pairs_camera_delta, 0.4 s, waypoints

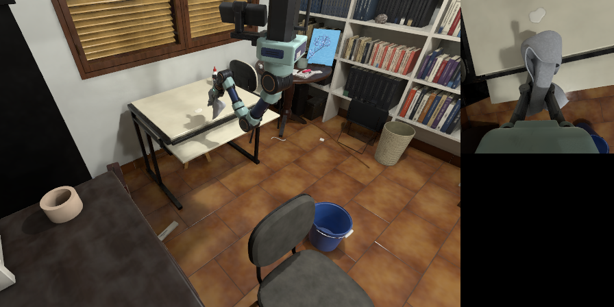R -108 -359 1703, -33 41 85, 86 -23 45, 7. Base. Camera 1719, -1 -78 -62

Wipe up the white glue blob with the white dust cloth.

position x=-21 y=-62 z=+70 rotation rx=+1.0 ry=+3.0 rz=+3.2 grip=-3 | base forward=+0 left=+0 turn_left=+0.0
